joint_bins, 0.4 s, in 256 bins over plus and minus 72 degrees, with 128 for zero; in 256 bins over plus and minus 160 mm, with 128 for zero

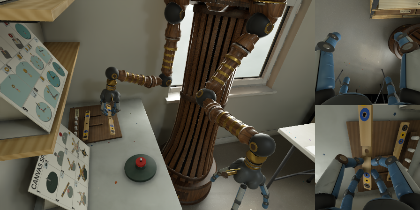R joints 11 -3 16 115 -1 -105 60, 479 -462 123, 10 -9 -99, 4 -100 9, 37, tips 0 -29 178, 26 1 177, 1 27 177, -28 -3 178. L joints -38 35 80 98 -35 -102 41, 604 406 138, 0 0 -100, 0 -100 0, 195, tips 0 110 179, 110 0 179, 0 -110 179, -110 0 179. Torso joints 555. Base. Camera 1212 302 869, -74 -40 -55, -51 85 7

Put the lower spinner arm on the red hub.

119 135 118 122 128 118 147 29 128 128 128 128 128 128 128 129 128 128 128 128 128 128 128 128 128 128 128 255 128 128 128 128 128 128 128 128 128 128 128 128 128 128 128 128
